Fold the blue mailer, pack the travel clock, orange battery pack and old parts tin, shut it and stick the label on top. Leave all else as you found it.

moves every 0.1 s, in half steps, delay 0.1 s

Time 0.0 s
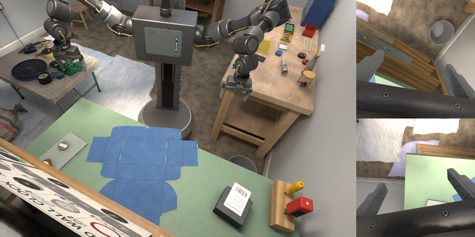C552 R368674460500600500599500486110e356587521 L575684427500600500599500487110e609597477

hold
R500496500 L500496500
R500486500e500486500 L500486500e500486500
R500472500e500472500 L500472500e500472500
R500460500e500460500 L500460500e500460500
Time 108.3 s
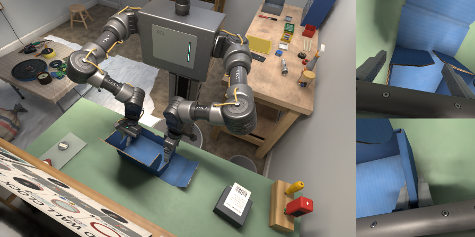C552 R440726379476589461413497548010e408626404 L498716364492598483456481412101e549621348

hold
hold
hold
hold
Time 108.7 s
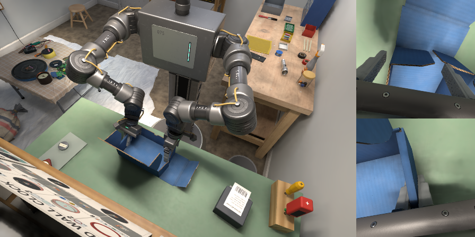C552 R440726379476589461413498548010e408626404 L498716364492598483456481412101e549621348

hold
hold
L496486495503504499505
R487534499 L495470493503508499508
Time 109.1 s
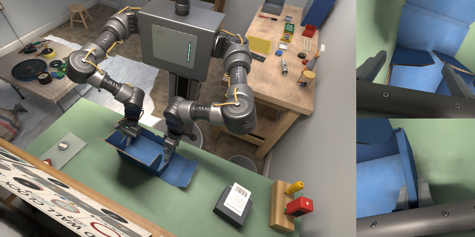C552 R440726379476589462413498548010e408626404 L498716364492598483456481412101e549621348

R489522496491500511500 L494472483
R489508494490502510500 L495488477501504498500
R491492491490504510500 L497506480
R492482486491506513506 L498518487500500500497
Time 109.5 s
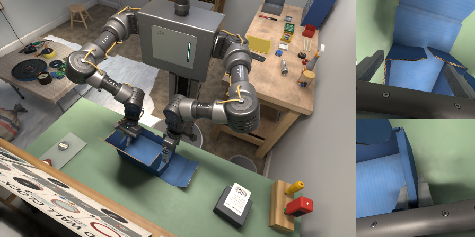C552 R440726379477590462413498549010e408626404 L497712361492598485452482414109e551617347

R496484491 L498520495
R499492497 L497518496
L497512501
L496506503
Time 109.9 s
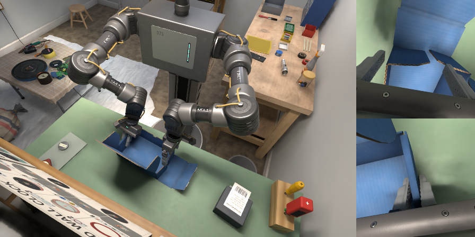C552 R439723378471587460414495551016e412624403 L497715359492598485452482414106e551620347

L497506501
hold
hold
R501500498500500500484
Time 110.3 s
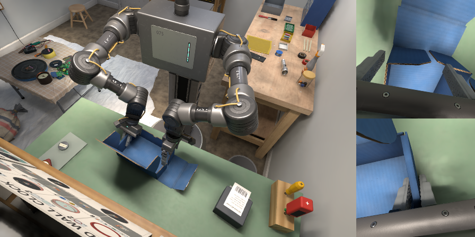C552 R439723378471586459414495551016e413624402 L496715359491598484452482414106e551620347

hold
R498502499
hold
L500502500
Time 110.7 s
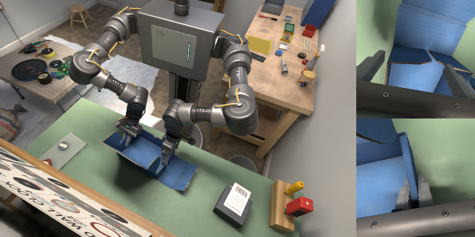C552 R439723378472586458414496551010e412624403 L496715359491598484452481414106e551620347

L498490499e497486501
R497504501503502504500 L496480495e495476502
L495484493
L496496491
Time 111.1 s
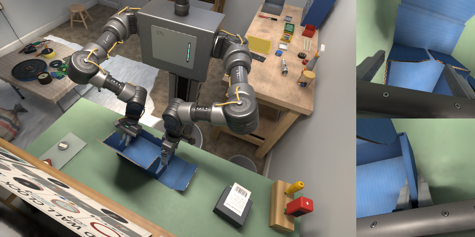C552 R439723378473586458414497551009e411624403 L496713359491598484452482414106e551618347

R497502501 L498508492
R497502501503500504510 L497516496
L499518497
L497514496
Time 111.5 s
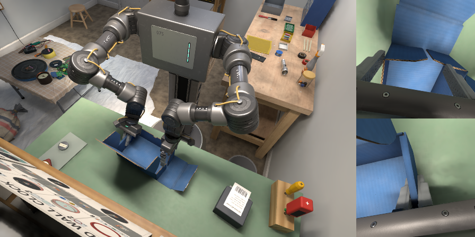C552 R439723378473586458414498551009e411624403 L495714358492598485452483414106e551618347

R500502500503500504500 L499510497
hold
R498508499502500501492
R496514500
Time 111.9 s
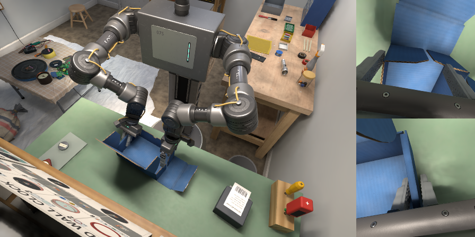C552 R439723378471586459414496551019e412624403 L495715357491598483452481414106e550619347

R495520502
R492526502
R492532502
R489536503
